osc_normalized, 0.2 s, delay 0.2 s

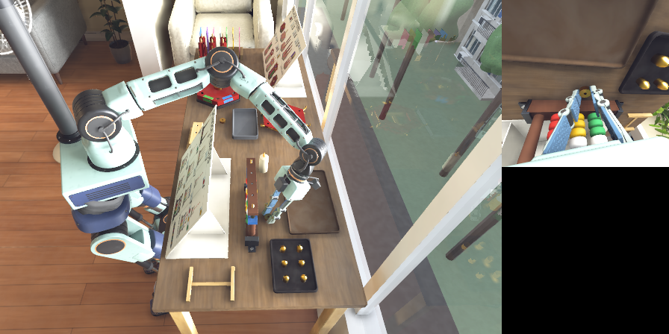R 440 -266 26, -43 -1 -90, 2 -100 0, 24. Base. Camera 140 -758 921, 27 60 -75, 92 -39 2

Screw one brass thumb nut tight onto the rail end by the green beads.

[-0.002, 0.001, 0.054, 0.000, 0.000, 0.000, 0.79, 0.000, 0.000, 0.000]
